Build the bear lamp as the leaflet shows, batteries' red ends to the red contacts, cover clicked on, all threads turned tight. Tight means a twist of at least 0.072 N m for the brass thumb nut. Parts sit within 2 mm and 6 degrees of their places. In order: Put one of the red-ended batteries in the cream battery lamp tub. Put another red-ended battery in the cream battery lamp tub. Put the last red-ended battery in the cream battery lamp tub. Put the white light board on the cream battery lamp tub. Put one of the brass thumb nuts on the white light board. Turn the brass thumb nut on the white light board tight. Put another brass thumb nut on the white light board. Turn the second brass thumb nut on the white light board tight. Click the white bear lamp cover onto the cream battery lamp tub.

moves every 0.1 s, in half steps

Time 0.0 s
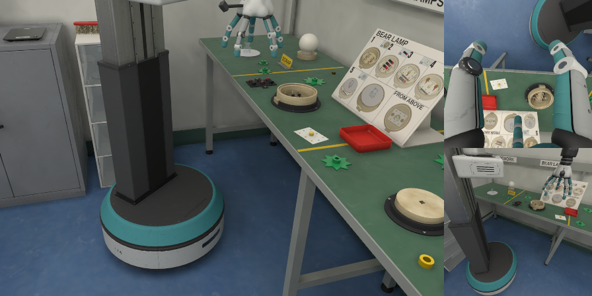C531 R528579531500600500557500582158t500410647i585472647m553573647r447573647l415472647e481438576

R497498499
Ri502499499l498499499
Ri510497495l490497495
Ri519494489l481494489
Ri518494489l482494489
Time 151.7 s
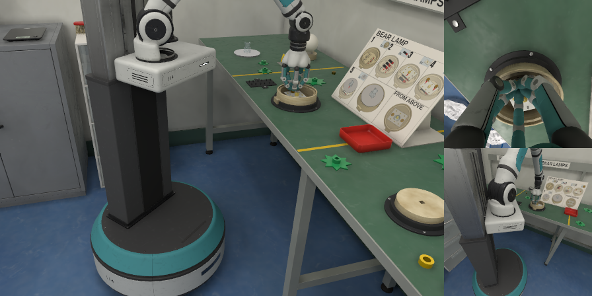C531 R575636594500600500551500414005t500490644i510494645m509507645r496509644l489498645e501504579

Rt500510494i483508489m487488489r508486489l516504489
Ri482509488m487487488r509485489l517504489
R493512497t500511493i481509487m486486487r509484487l519504487
R493514497498508501500t500511493i480509486m485485486r510483487
R494518499498540501500t500512492i479510485m485484485r511482485l521505485
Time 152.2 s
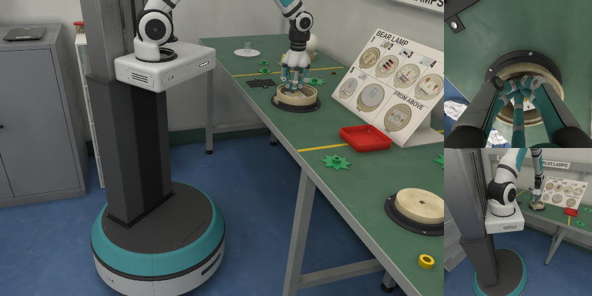C531 R575636594501600500546499411004t500491644i510494645m509506645r496509644l489498645e501504579

R494520499501568502500t500513491i478510484m484484484
R494520499501554502500i478510483m483483483r511480483l523505483
Rt500515490i477511482m481483482r511479483
Ri476512481m480483481r511478481l524503482
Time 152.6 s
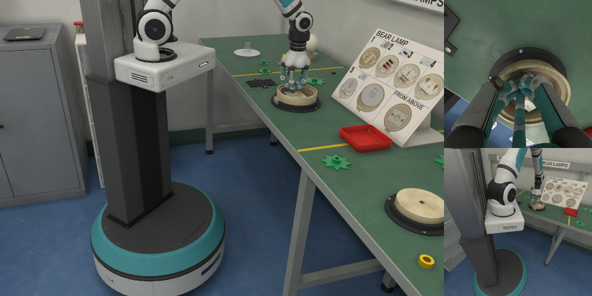C531 R575636594501600500518500402005t500491644i510493645m511505645r498511644l490500644e501504579

Rt500516489i475512480m480482480r511477480l525503481
R494520499499508503500t500517488i474513479m479481479r512476479l526504480
R494520499499540503500i473513478m479481478r512475479l527504479
R494520499499570503500t500518487i472513477m478480477r513474477l528504478
R496520498501556502500i471514475m477480476l529503477
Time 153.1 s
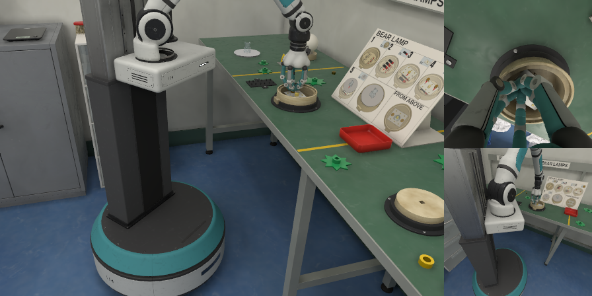C531 R575636594500600500493500400006t500491644i510491645m512503644r500511644l489502644e502505579

Rt500519486m476480475r512472475l530502476
Ri470516473l530502475
R496518498498502501500t500520485i469516472m474479473r512471474l531502474
Rt500521484i468516471m474479472r512470473l532502473
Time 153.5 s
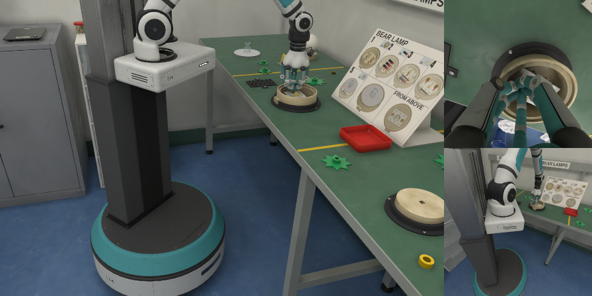C531 R575636594501600500484500401007t500491644i510491645m513503644r501512644l490503644e501504579

Ri467517470m473478471r513469472l533502472
R496518498499508503500t500522483i467517469m473477470r513469471l533502471
R496518498501540502500t500523482i466517468m472477469r514468469l534502470
R496518498501570502500i465517467m472476468l535502469
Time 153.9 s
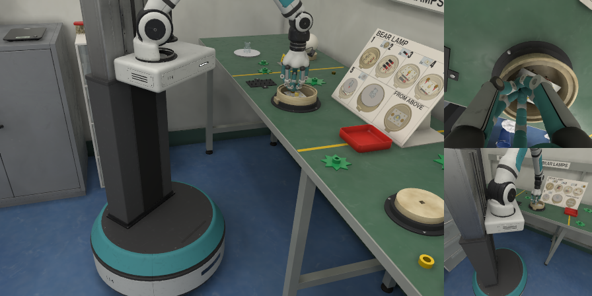C531 R575636594501600500473500404007t500491644i510490645m513502644r502512644l490504643e501504579

R498518497499556503500
hold
R497518495l533498471
Rm470479469
